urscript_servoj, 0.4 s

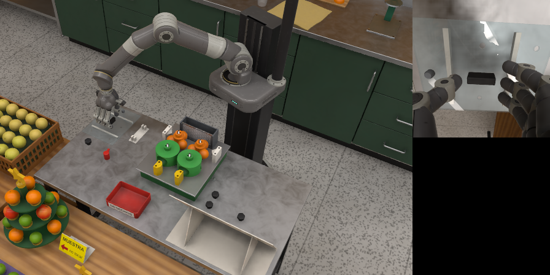R joints 30 53 -14 86 4 50 -80, 534 -400 56, 0 0 -100, 96 26 0, 64, tips 0 -44 176, 30 42 178, 0 43 178, -30 42 178. Torso joints 810. Base. Camera 1385 1008 1572, -52 -46 -72, -69 72 4
servoj([0.5297, 0.9302, -0.2458, 1.5052, 0.0621, 0.8643, -1.3881])
rq_move(148)
set_thumb([0.000, -0.044, 0.176])
set_index([0.030, 0.042, 0.178])
set_middle([0.000, 0.043, 0.178])
set_ring([-0.030, 0.042, 0.178])
set_torso([0.810])
set_base([0.000, 0.000, 0.0000])

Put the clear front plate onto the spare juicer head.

servoj([0.5351, 0.9499, -0.2387, 1.5026, 0.0729, 0.8395, -1.3843])
rq_move(147)
set_thumb([0.000, -0.045, 0.176])
set_base([0.000, 0.000, -0.0005])
